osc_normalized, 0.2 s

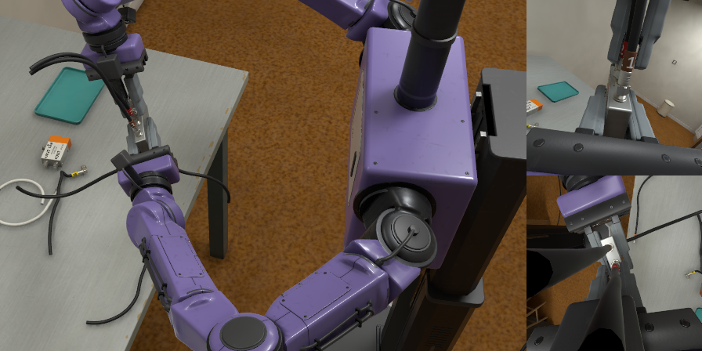R 517 4 1165, -27 23 -93, 96 13 -25, 16. L 506 3 1109, 31 -95 1, -91 -30 27, 24. Camera 231 833 2049, 4 -63 -78, -99 -11 4

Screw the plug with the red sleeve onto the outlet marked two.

[0.021, 0.011, -0.011, 0.113, 0.055, 0.520, 0.67, 0.000, 0.000, 0.000, 0.000, 0.000, 0.000, 0.99]
